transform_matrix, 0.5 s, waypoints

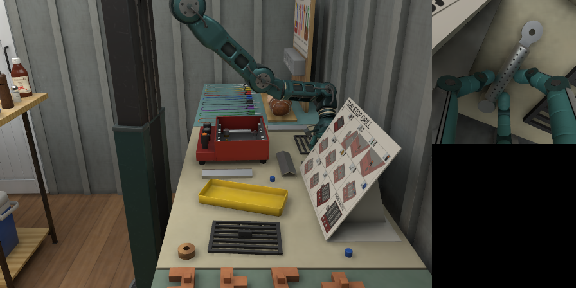R 544 108 15, 0 -5 -100, -15 99 -5, 32, tips 0 -24 152, 21 12 152, -21 12 152. Base. Camera 420 -1216 627, -20 90 -39, 98 20 -3
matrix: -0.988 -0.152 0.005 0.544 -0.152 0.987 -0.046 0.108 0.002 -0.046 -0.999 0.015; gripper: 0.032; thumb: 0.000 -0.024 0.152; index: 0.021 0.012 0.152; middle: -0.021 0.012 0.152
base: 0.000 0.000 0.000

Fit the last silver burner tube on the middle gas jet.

matrix: -0.990 -0.144 0.008 0.552 -0.144 0.989 -0.032 0.120 -0.003 -0.033 -0.999 0.049; gripper: 0.003; thumb: 0.000 -0.012 0.148; index: 0.008 0.004 0.146; middle: -0.007 0.004 0.146
